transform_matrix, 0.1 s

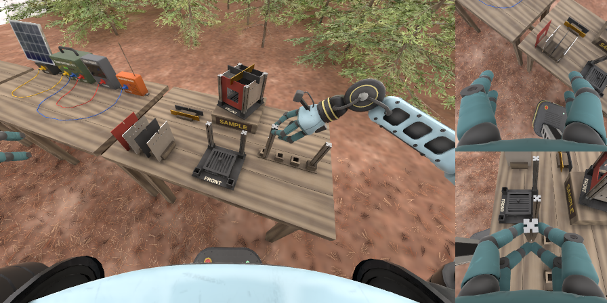R 479 -165 233, 21 61 -76, 94 -33 0, 13, tips 18 -15 129, 19 14 130, -19 5 130, -19 -5 130. L 271 440 382, 58 15 -80, 32 -95 5, 112, tips 19 66 131, 19 -66 131, -19 -66 131, -19 66 131. Base. Camera 126 1 595, 60 1 -80, 1 -100 0
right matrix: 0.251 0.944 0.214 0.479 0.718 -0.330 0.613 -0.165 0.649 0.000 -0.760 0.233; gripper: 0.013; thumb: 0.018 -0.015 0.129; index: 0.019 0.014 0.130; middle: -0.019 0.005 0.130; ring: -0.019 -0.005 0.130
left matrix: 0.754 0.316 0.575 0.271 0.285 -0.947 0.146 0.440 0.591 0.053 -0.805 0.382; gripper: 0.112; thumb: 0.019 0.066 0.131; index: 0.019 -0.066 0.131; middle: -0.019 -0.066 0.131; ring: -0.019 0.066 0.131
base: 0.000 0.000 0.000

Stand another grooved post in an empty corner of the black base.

right matrix: 0.248 0.945 0.215 0.467 0.712 -0.328 0.621 -0.091 0.657 -0.001 -0.754 0.237; gripper: 0.000; thumb: 0.018 0.009 0.117; index: 0.019 -0.023 0.105; middle: -0.019 -0.029 0.103; ring: -0.019 0.030 0.103
left matrix: 0.755 0.315 0.575 0.271 0.286 -0.947 0.144 0.440 0.590 0.055 -0.805 0.382
